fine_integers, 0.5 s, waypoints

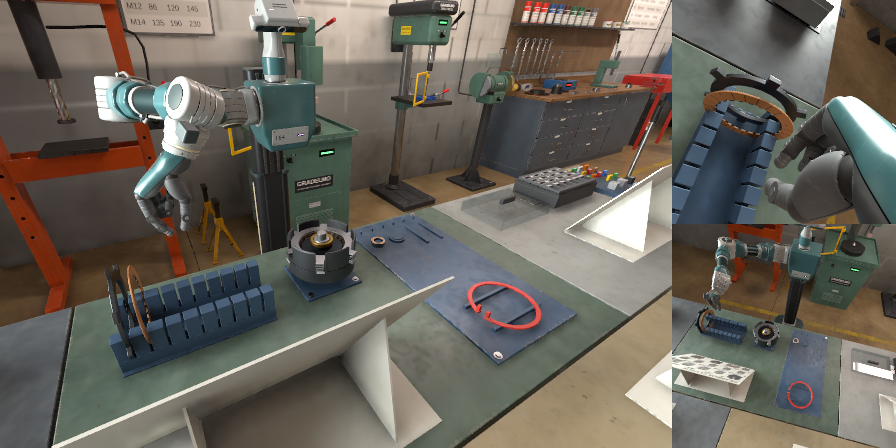R 566 -412 217, 10 15 -98, -17 -97 -16, 3, tips 15 34 124, 16 60 125, 7 43 74, -10 40 66, -21 39 60. Base. Camera 1167 -427 524, -75 45 -49, 50 86 2
56606,-41153,21748,-29687,2600,-1321,301,1507,3371,12395,1554,6011,12526,652,4335,7441,-968,3994,6625,-2147,3925,5969,0,0,0

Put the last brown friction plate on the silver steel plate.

58702,-50253,21148,-31358,230,-56,344,1573,3459,12431,1500,6046,12566,643,4398,7371,-970,3994,6634,-2111,3935,5918,17,69,5
